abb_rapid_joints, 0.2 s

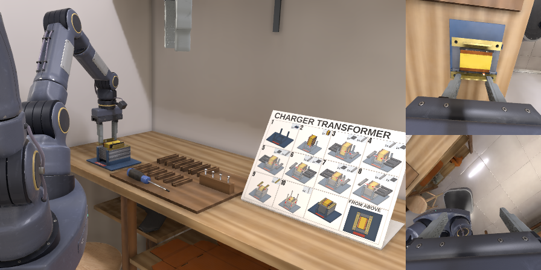R joints -92 14 -98 69 -6 111 -9, 346 -278 482, 0 0 -100, 0 -100 0, 110. L joints 74 23 8 87 -14 52 -114, 213 644 91, -1 0 -100, -81 -59 1, 51. Torso joints 526. Base. Camera 260 -889 493, 20 95 -25, 98 -20 3
T_ROB_R: MoveAbsJ [-92.2,14.1,-98.4,68.8,-6.3,111.0,-8.6], vmax, fine, tool0;
T_ROB_R: g_MoveTo 110.0;
T_ROB_L: MoveAbsJ [74.2,22.9,7.7,87.2,-14.4,52.3,-114.1], vmax, fine, tool0;
T_ROB_L: g_MoveTo 50.9;
Set_torso [526.1];
Set_base [0.0,0.0,0.0];

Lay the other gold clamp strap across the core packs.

T_ROB_L: MoveAbsJ [74.1,23.4,7.6,87.7,-14.6,51.3,-113.8], vmax, fine, tool0;
T_ROB_L: g_MoveTo 41.3;
